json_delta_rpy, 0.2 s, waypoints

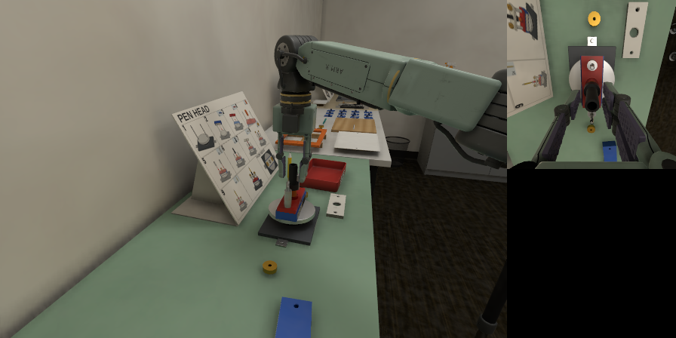R 731 -54 938, 0 0 -100, -97 25 0, 35. Camera 761 541 1186, 9 -92 -38, -100 -9 -2

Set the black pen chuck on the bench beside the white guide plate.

{"arm": {"position": {"x": 0.1, "y": 0.0, "z": 0.1}, "grip": 0.00}}
